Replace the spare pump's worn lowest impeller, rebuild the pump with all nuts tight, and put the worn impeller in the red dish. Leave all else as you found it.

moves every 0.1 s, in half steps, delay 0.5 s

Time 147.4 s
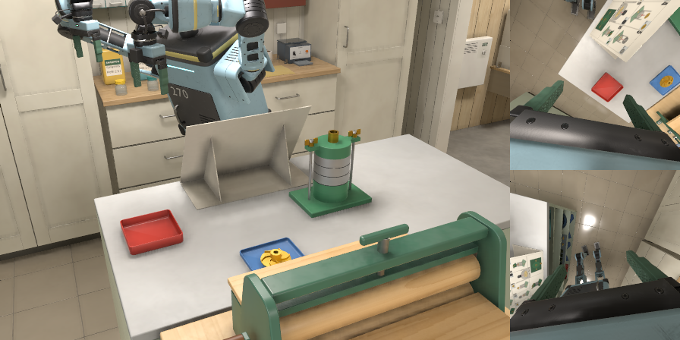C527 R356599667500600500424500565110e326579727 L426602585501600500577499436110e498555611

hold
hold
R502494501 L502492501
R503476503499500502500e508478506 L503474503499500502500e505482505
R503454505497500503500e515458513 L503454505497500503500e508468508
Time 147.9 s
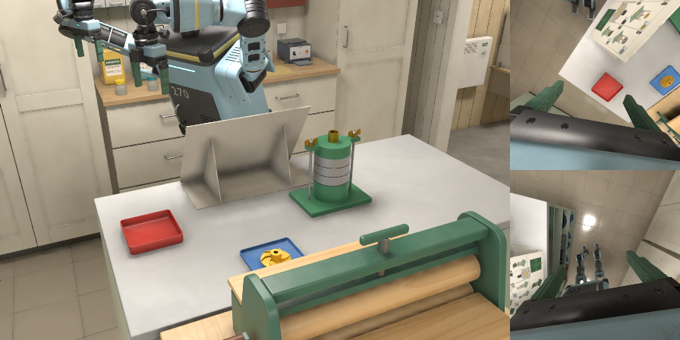C527 R357599667500600500424500565110e326579727 L428602585501600500577499436110e499555611

R505446505e518450514 L503446505e503464505
R500464500e519462510 L500464502e495476497
R494484493501500498500e514474507 L494486493501500498500e490490494
R491506490503500497500 L491510490503500497500e487506489
R494516493 L494518493
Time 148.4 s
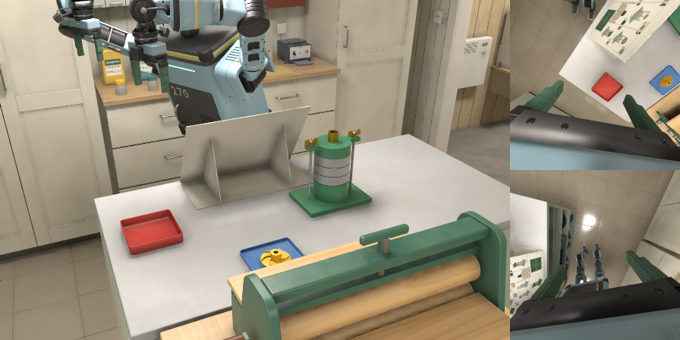C527 R357597667499600500424499565110e327577727 L428599585500600500577500436110e499554611

hold
hold
L503496503500500500500
L505502497502502500460
L518520481504512499460e518526479
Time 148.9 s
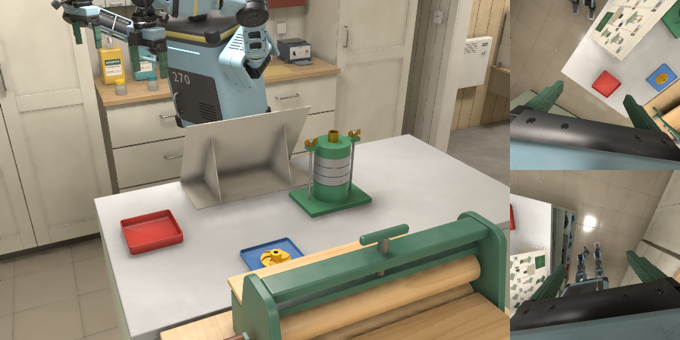C527 R357589667500600500424500565110e331568730 L428592585501600500577499436110e498549611

L537536467503522497460e527542467
L554548457505530495460
L562554451504536493463
R500496502500500500500 L564554448504536493500
L562556449504536493500
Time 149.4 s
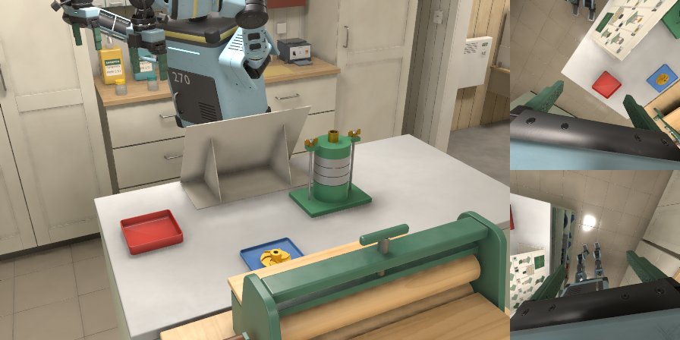C527 R357589667499600500424500565110e331569730 L428592585501600501576500435110e498550611

L563558446503536493500
L563558446502538491500
L563558446502538491500
L563558446502538491500
L563556446500536492500
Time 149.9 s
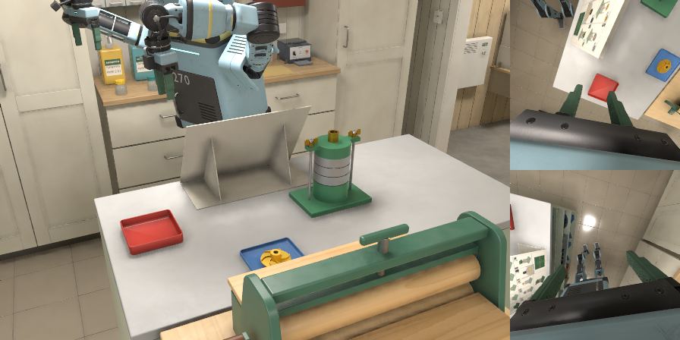C527 R357589667500600500424500565110e330569730 L442605573506600504555500417044e507561603

L565558444500536490500
L563556444500536490500
L563556444500538490500
L563556444498538492500
L563558444496536493500
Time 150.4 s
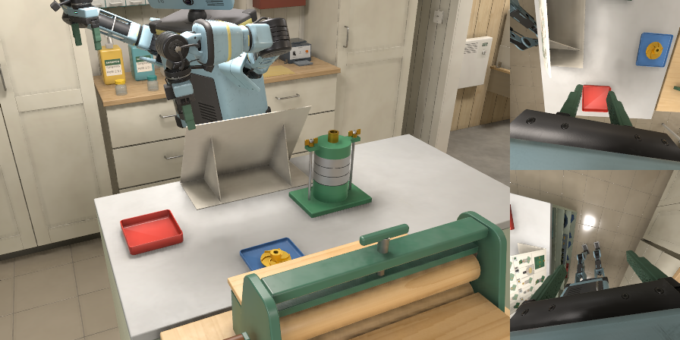C527 R357589667500600500424500565110e330569730 L459621558515599504523500403044e514570600

L563558444496538491500
L561558445496538491500
L561558443496538491500
L561558443496536491500
L561560443494536493500
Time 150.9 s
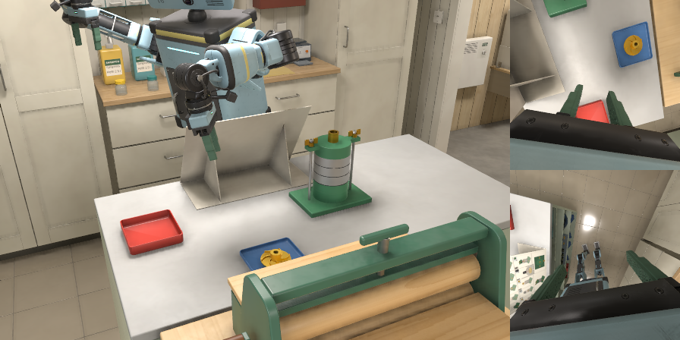C527 R357589667500600500424500565110e330569730 L477637543524597498488501401044e519578598

L559560445494536493500
L559560445494538493500
L557562444492538494500
L555564444492538494500e497524497
L552564449492536494500e488522494
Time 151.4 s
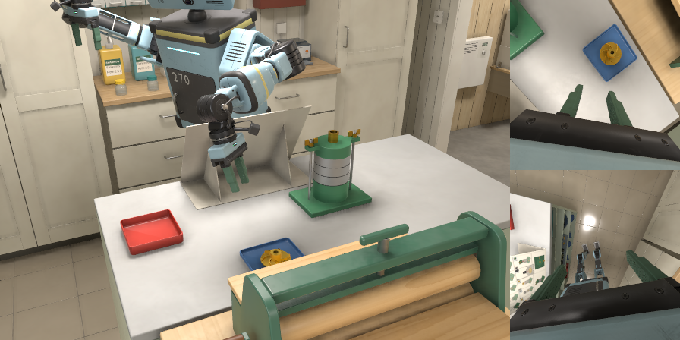C527 R357589667500600500424500565110e330569730 L494653528529595486454501411044e523585596

L541560456491532496500e486522493
L529554467493526497500e486524495
L514532482496516499500e491514496
hold
L498498499
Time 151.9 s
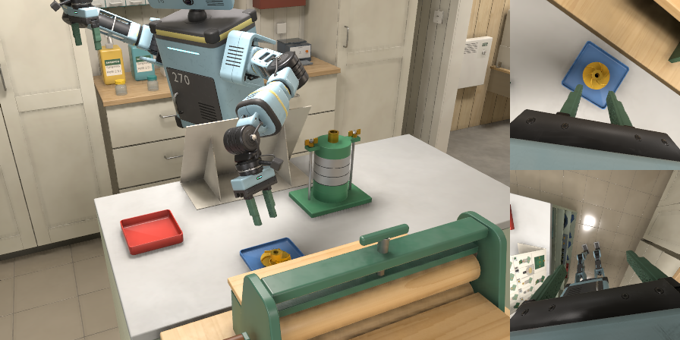C527 R357589667500600500424500565110e330569730 L510670513527592472426501432044e524594595

hold
hold
hold
L498502500
L490518502
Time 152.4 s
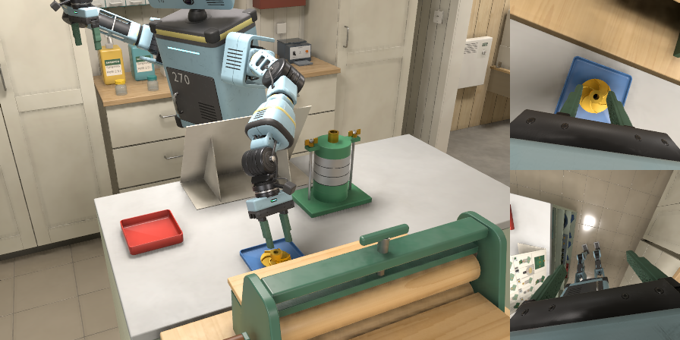C527 R357589667500600500424500565110e331568730 L517680506523590463415500448044e522598594

L484534504
L488538503e475512491
L496532501e467502491
L500518500e474498494
Le487498497
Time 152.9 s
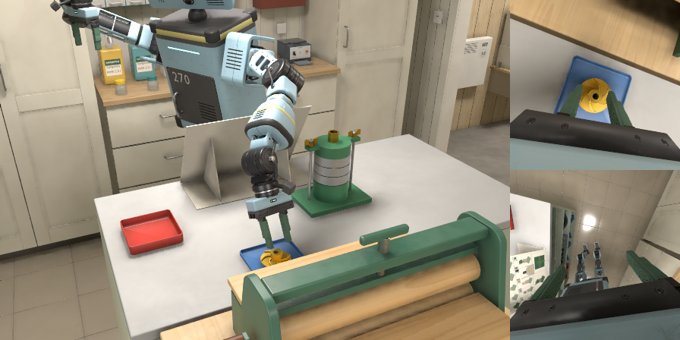C527 R357589667500600500424500565110e331568730 L517681506523590462415500448044e521598594

L502502501
hold
hold
L500500498500500500460
L500498498500500500460
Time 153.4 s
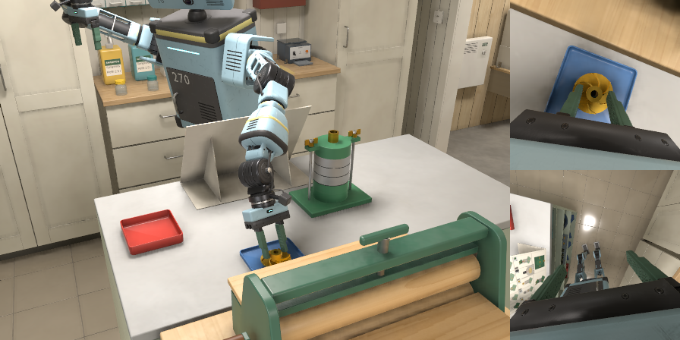C527 R357589667500600500424500565110e331568730 L515689506523590462415500448044e515600592

L500500500500500500460
hold
hold
hold
L498474500
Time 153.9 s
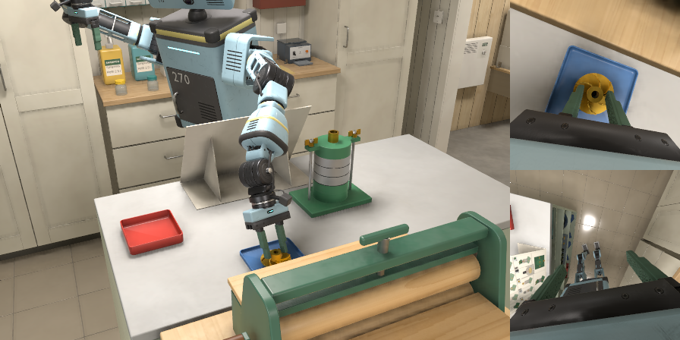C527 R357589667500600500424500565110e331568730 L515689506523590463415500448033e514600592

L499446502
L497416507
L497402513
L492394520e532426523
L490396527e533428529
L487398534e532432530
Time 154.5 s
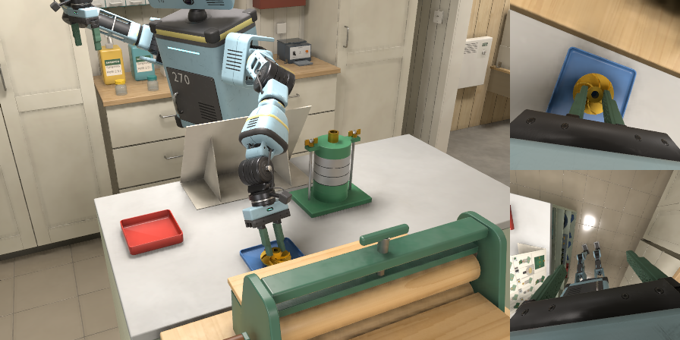C527 R357589667500600500424499565110e331569730 L515686506523590462415500448027e515599592

L487400540e532434534
L484400545
L482402547
L483408551
L483408549
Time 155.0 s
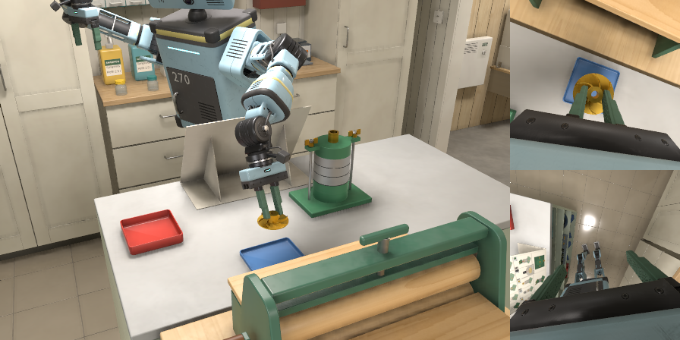C527 R357589667500600500424500565110e331568730 L513659511523590462415500448027e523581598

L483418543e513456536
L488434536
L492462520
hold
L500500500
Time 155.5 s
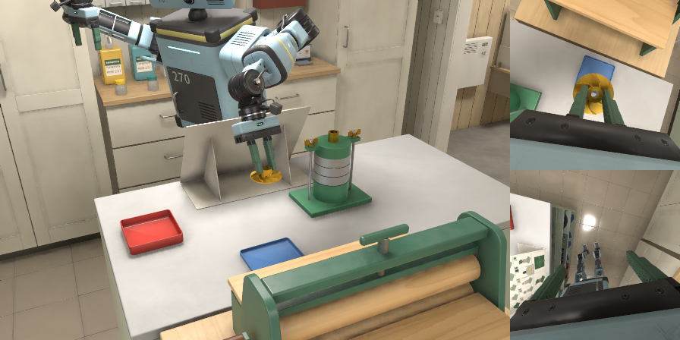C527 R357589667500600500424500565110e331568730 L508634524523590462415500448027e532566608

hold
B499501501
B496504508
B490509520
B482515535
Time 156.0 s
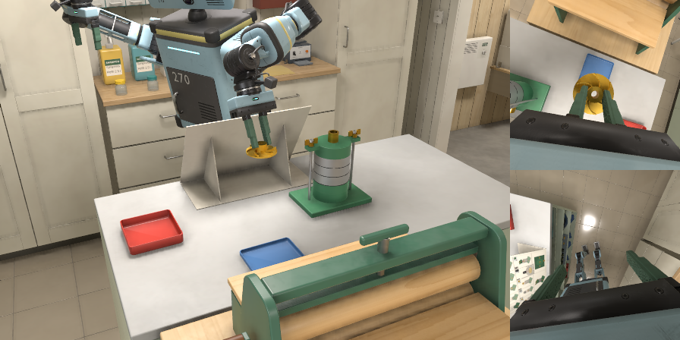C527 R357589667500600500424500565110e331568730 L506623530523590463415500448027e535559614

B475521548
B469526559
B465529566
B463530570
B462530572
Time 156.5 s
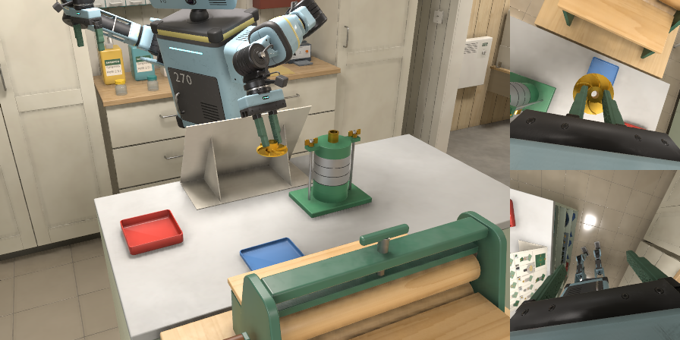C527 R361589664500600500422500562110e333568727 L516622533525590464417500444027e540559617

B462530572
B465528567
B469525559
B475521548
B482516536
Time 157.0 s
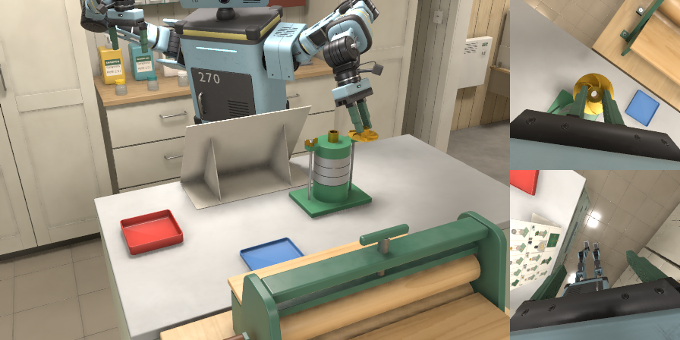C527 R401589649500600500409499541110e355568705 L583623559532590470433500426027e582559644

B489510522
B496504509
hold
hold
hold
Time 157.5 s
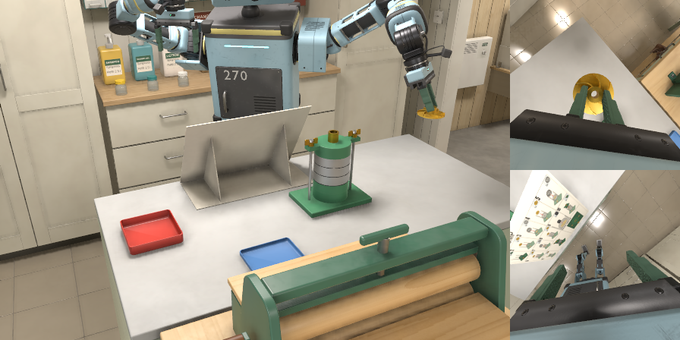C527 R439588645499600500402499520110e384568688 L636623597538590478451500413027e618559682

hold
hold
R499512497502500501500 L500510500502500501500e511522497
R497534491504500499500e493532481 L497532495504500499500e527558494
R497550491e489548474 L499550496e536586492
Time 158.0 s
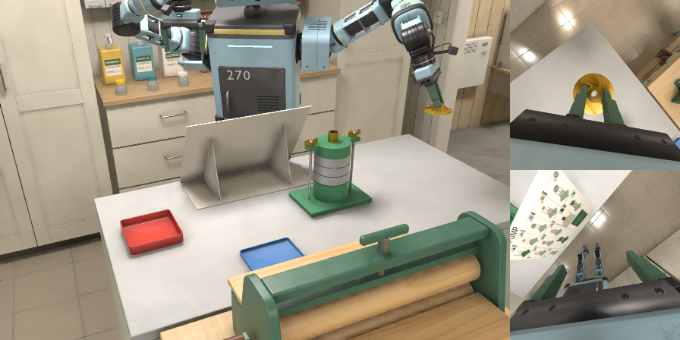C527 R442589644500600500402500518110e388568686 L641623602539590480453500412027e623559689

R501542498e488546479 L501544498e533586502
R502530507e490538486 L501528504e527580506
R501512511496500501500e494522494 L500508506496500501500e520562510
R499498510496500501500 L499494504496500501500e512534508
R500492506
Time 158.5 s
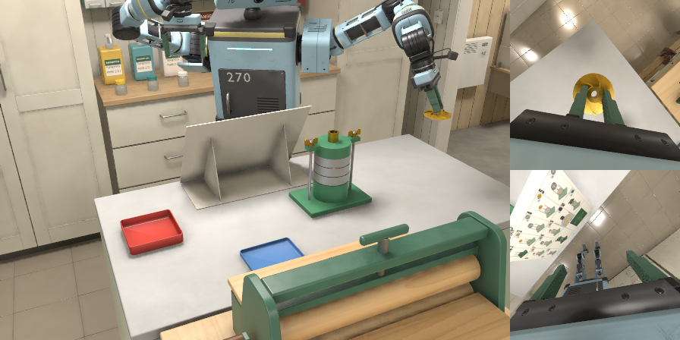C527 R442594644500600502402499518110e388572684 L641628602539590482453502412027e626564688

hold
R499506497
hold
hold
L503498503
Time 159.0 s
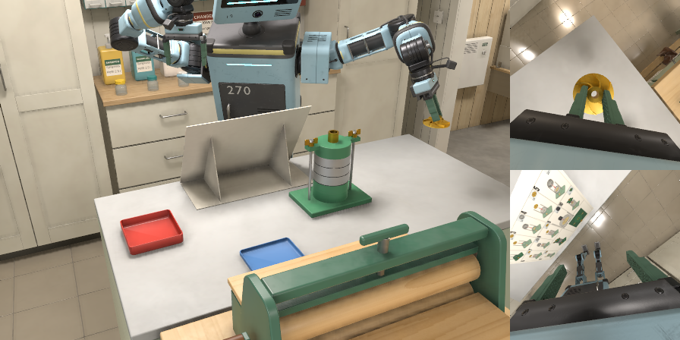C527 R443599645499600500402500518110e386580681 L641633602538590479453500412027e632583689

L506500506500498500500
L513504510500494500500
L519506514500492500500
L526508518500490500500e507504513
L530512524501488498500e507504517
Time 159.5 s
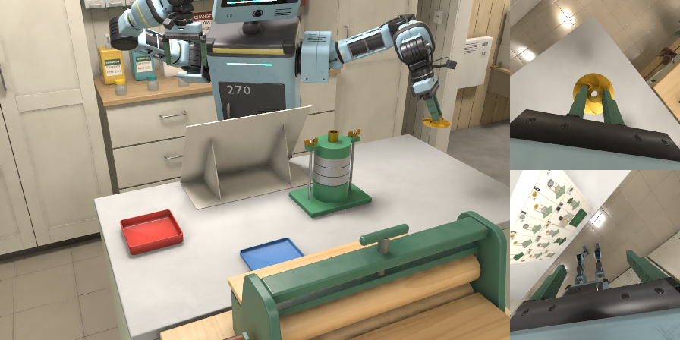C527 R443599645499600500402499518110e386580681 L641633602539590479453500412027e632583689

L533516527501486498500e510512516
L535522530500484500500e513518519
L536526532500482500500e513520519
L535532534500480500500
L533540535500480500500
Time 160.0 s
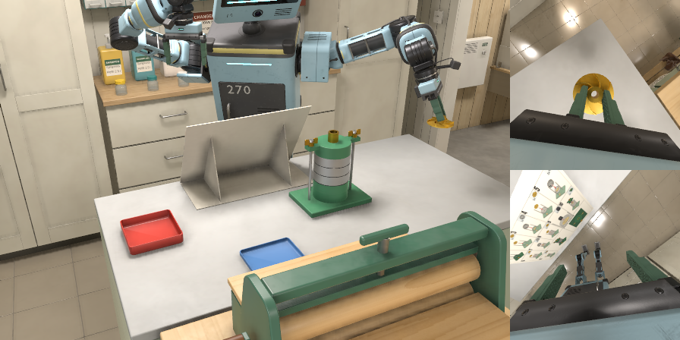C527 R443599645500600500402500518110e386580681 L646635606540590482459500409027e634585692

L528540532500482500500e516536517
L520544529500484500500e516546515
L514546523500484500500e513548510
L507546519501486498500e510544507
L500544513501488498500e508542502
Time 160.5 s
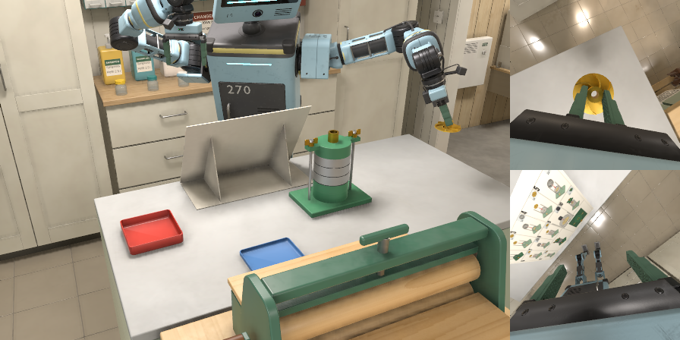C527 R443599645500600500402499518110e386580681 L656642614542590489475500403027e637590697

L493546508502490501500e506544495
L488546505502490501500e504540495
L484544499500490500500e502538488
L478544495500492500500e500536485
L474540490500494500500e498532480
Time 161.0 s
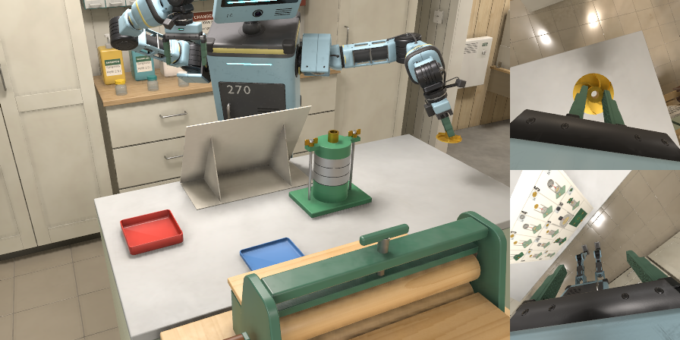C527 R443599645500600500402500518110e386580681 L660655621544590495489500401027e641601701

L469534486
L466528481500498500500
L465524479e492530470
L466518475e492518470
L465510472e491508470
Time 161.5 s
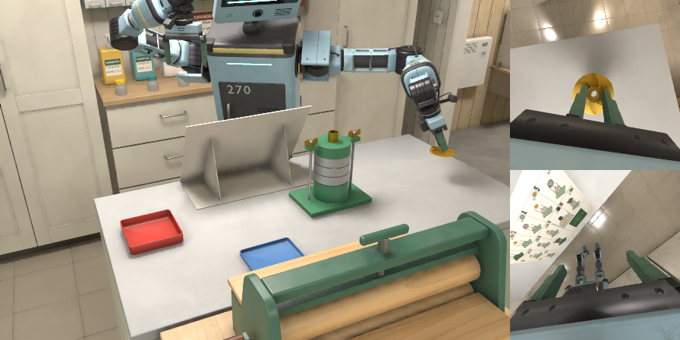C527 R443599645499600500402499518110e386580681 L656667621544590499497500400027e642612698

L465506472e489506467
L467498473e489502469
L470498476e489502474
L474494477500502500500e489500474
L477494478e491496481
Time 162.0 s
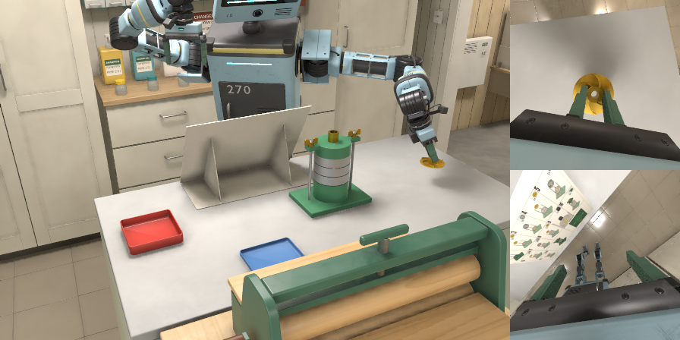C527 R443599645499600500402499518110e386580681 L647674615544590500499500400027e640619691

L479490481e491494481
L482490484e491494481
L486490485500502500500e493494483
L489490488e495494490
L490492491e496496492
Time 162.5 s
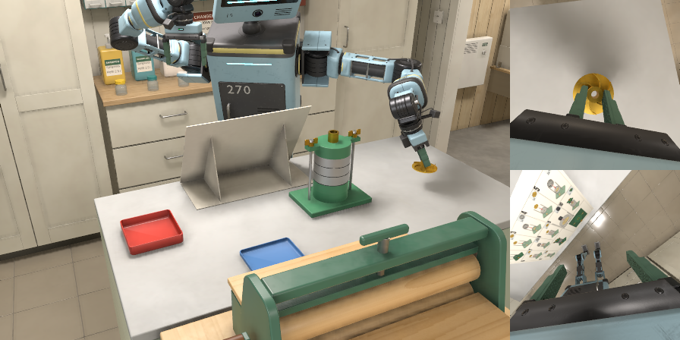C527 R443599645499600500402499518110e386580681 L639674608544590499498500400027e637620683

L494494494e496496492
L497496497
hold
hold
hold
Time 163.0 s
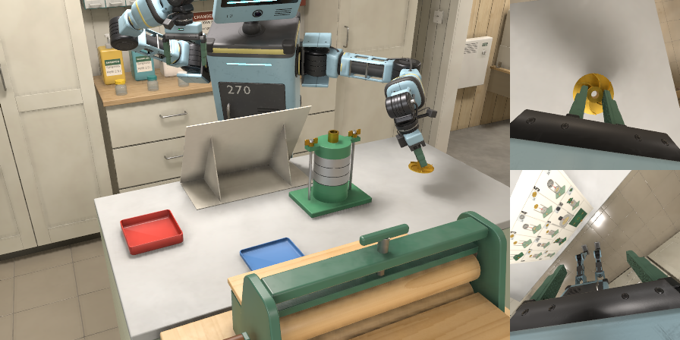C527 R443599645499600500402499518110e386580681 L635672604544590499497500400027e635618678

hold
hold
hold
L498498499
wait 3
L498522499
L498546499
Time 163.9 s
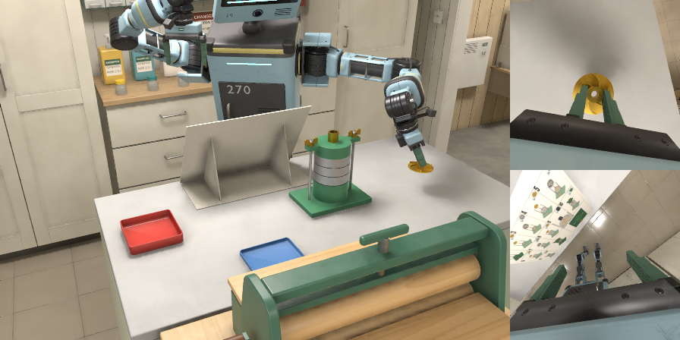C527 R443599645499600500402499518110e386580681 L634671603544590499497500400027e634618677

L500564500500500500500
L500564500
L499550502
L499534502
L498524499
L498518499
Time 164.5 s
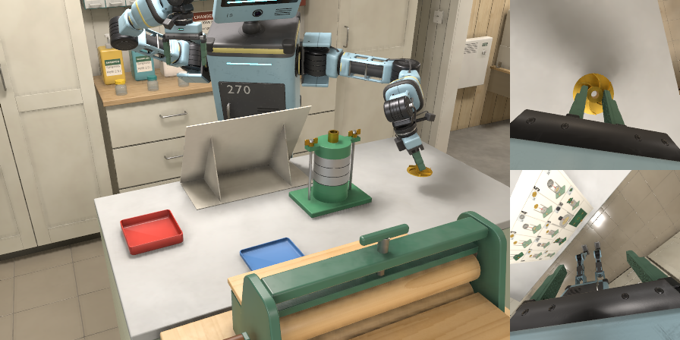C527 R443599645500600500402500518110e386580681 L634676603544590499497500400027e634619677

L500508500
hold
hold
L500500500
hold
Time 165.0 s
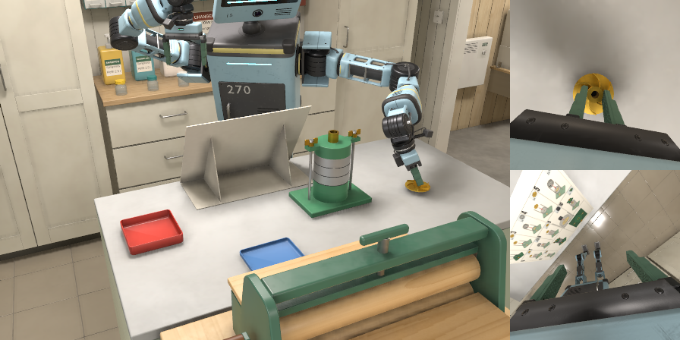C527 R443599645499600500402499518110e386580681 L634689603544590499497500400027e633622676

hold
hold
L500498500
hold
hold
hold
L500498500500500500517
L500500500
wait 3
L498486499499496502500
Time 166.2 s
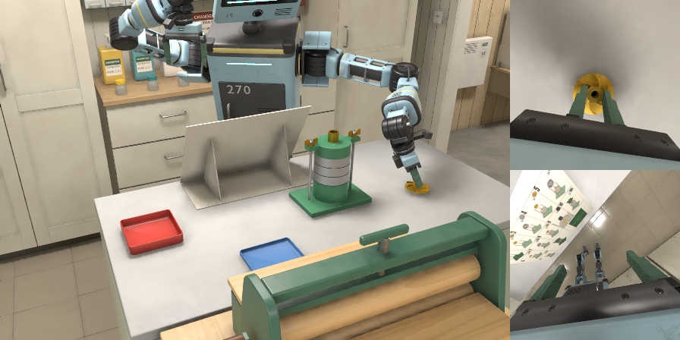C527 R443599645499600500402499518110e386580681 L634690603544590499497500400027e633623675

L497462501499488504514
L493434502498470506500
L484416503499448510500
L470408501497436516500
L458408500495432515500
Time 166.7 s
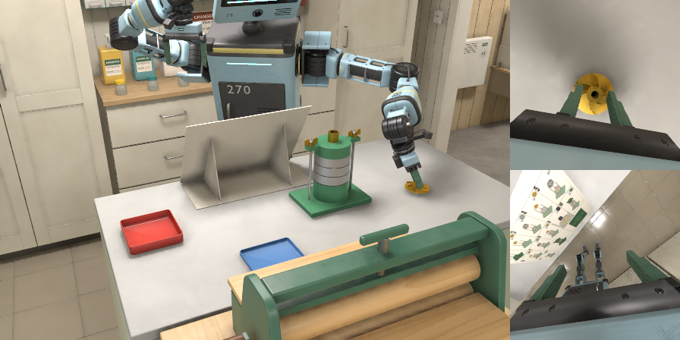C527 R443599645499600500402499518110e386580681 L634690603544590499497500400044e633623675

L451412497494432513500
L441416494494432513500
L433420494491432514500e480470471
L428428490490432512500e483458480
L424432489489430509500e482458478
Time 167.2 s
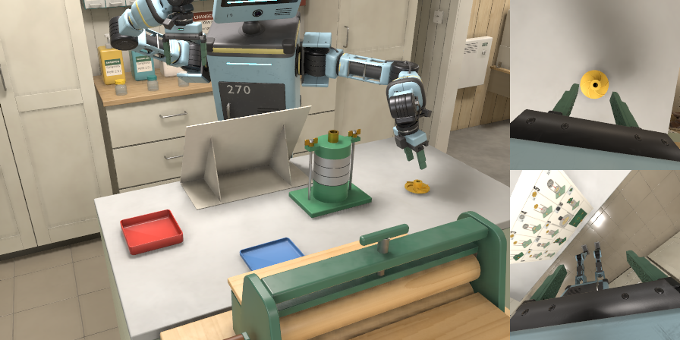C527 R443599645499600500402499518110e386580681 L629669604532594512538499407058e631619672

L418434487487430507500e481468480
L416438487486432506500e483466482
L415440484486432504500e482454490
L419442485485432502500e481458488
L415444484485432500500e474462482
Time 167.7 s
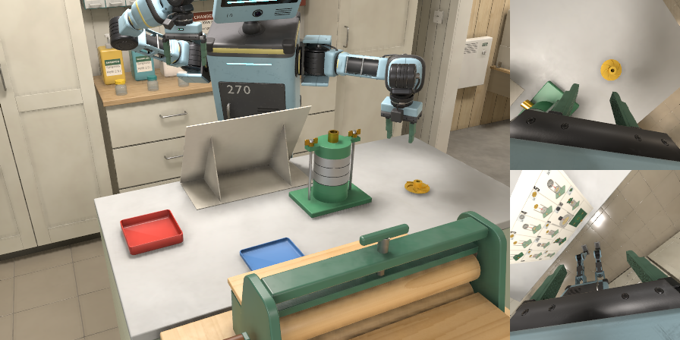C527 R443599645499600500402499518110e386580681 L612648602511598518586500449058e626612665

L423466486488438498500
L435478486488448498500
L459496491494464500500
L484502497
L498502499
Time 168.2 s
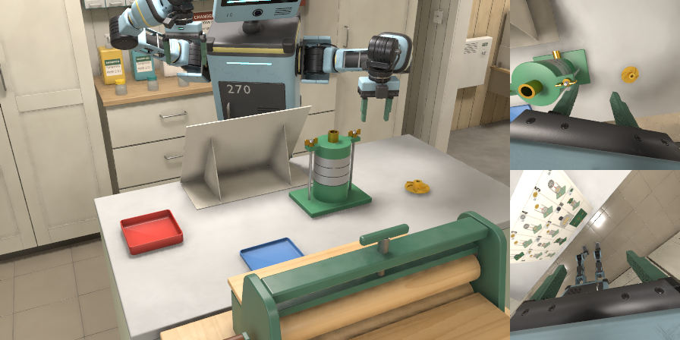C527 R443599645500600500402500518110e386579681 L589631598500600507599499511058e621601661

hold
hold
L500500500498500499500
L500504500
L500520500500502500500
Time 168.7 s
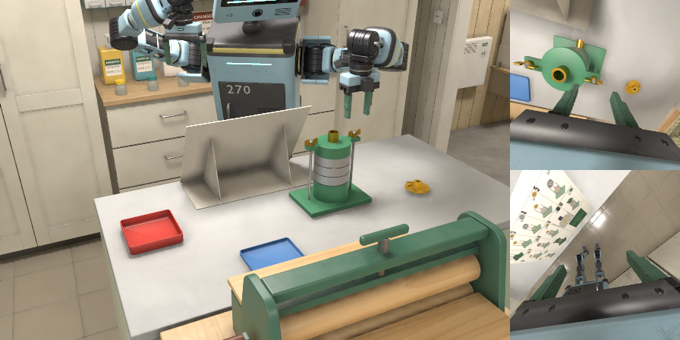C527 R443599645500600500402499518110e386580681 L577627595500600501590499543058e616598657

L498540499500504500500
L499554497500504500500
L499556497
L498548499
L497534501
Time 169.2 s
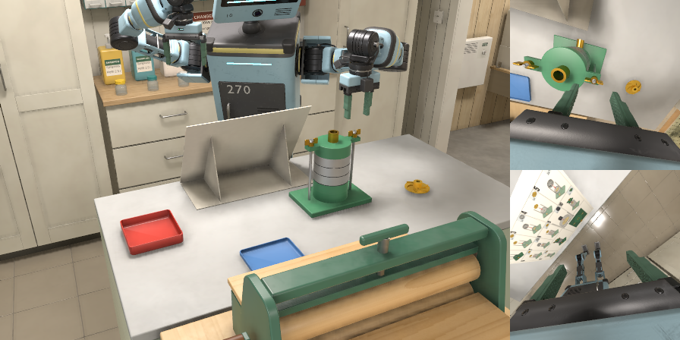C527 R443599645500600500402500518110e386580681 L577628595500600500591500543058e617598657

L500516500
L500506500
hold
L500500500500500500460
L500500500500500500460
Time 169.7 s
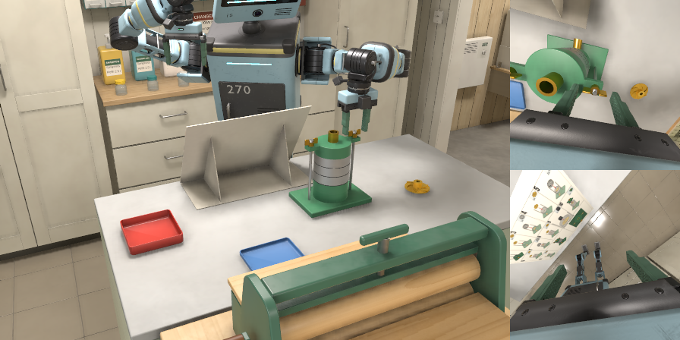C527 R443599645500600500402499518110e386580681 L577641595500600500591500540058e619604657

L500500500500500500460
L502500501500500500490
L502500501500500500490
L502500501500500500490
hold
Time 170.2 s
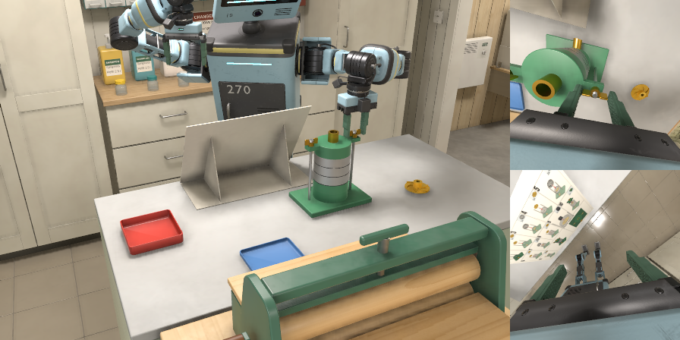C527 R443599645500600500402500518110e386580681 L577643595500600500591500540044e619605657

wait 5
L500500500500484500500
L500500500500468500500
L500500500500462500500e498490499
L500500500502464501500
L500500500502464501500
L500500500500466500515
L500500500500478500500
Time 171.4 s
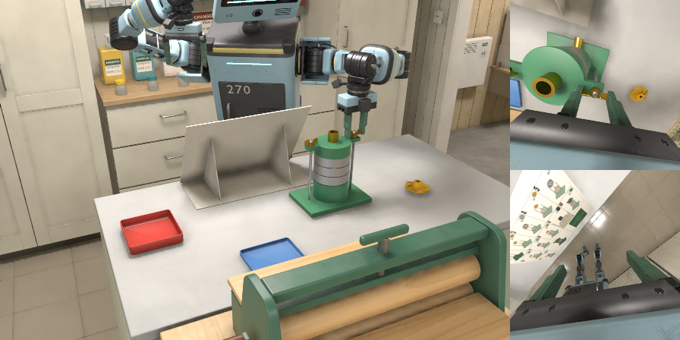C527 R443599645500600500402500518110e386580681 L577643595500600500588500548043e619605658

hold
hold
L497500503
L490500520
L485500535
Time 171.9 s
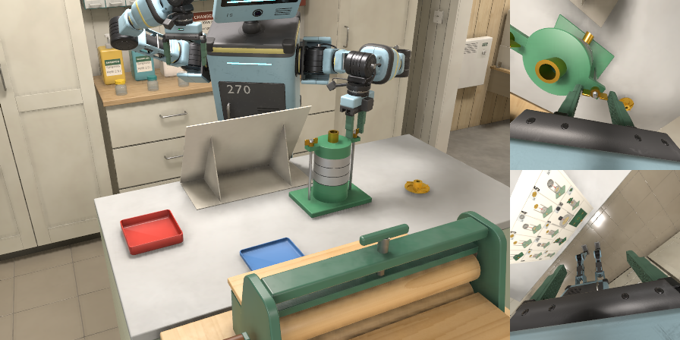C527 R443599645499600500402499518110e386580681 L577643595500600500568500573055e619604658

L494500532
L511500518
L521500494
L527500473
L533500468
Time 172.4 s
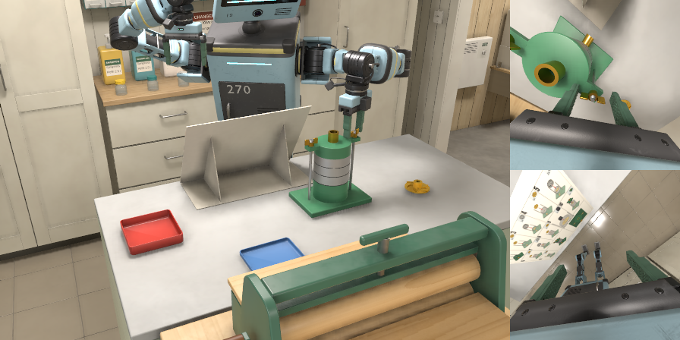C527 R443599645500600500402500518110e386580681 L575643598500600500567500574058e620604658

L539500475
L541500496
L538500520
L524500537
L505500544
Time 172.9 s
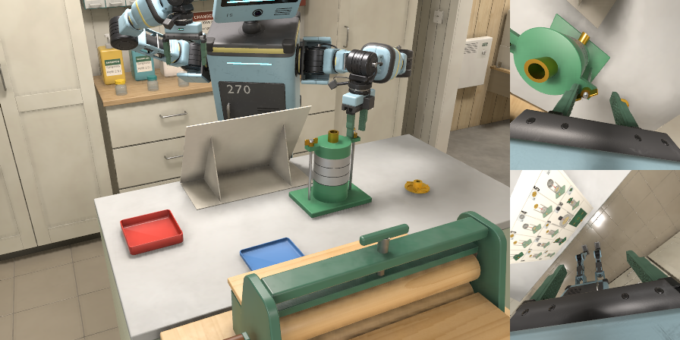C527 R443599645500600500402500518110e386580681 L579643598500600500567500574058e622604660

L488500540
L473500533
L460498521e497490497
L454498507
L459498485
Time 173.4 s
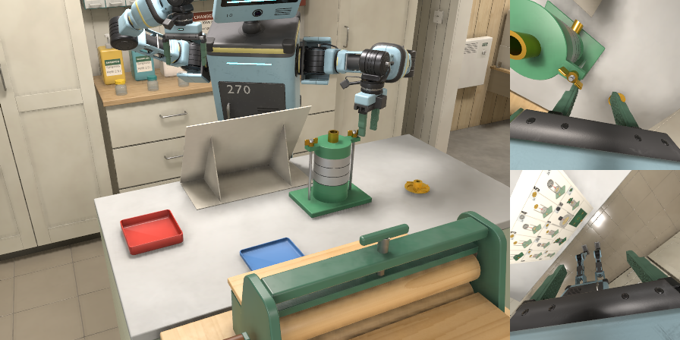C527 R443599645500600500402500518110e386580681 L587643601500600500567500574058e625606664

L471500466
L492500458
L513500458
L530500465
L540500473
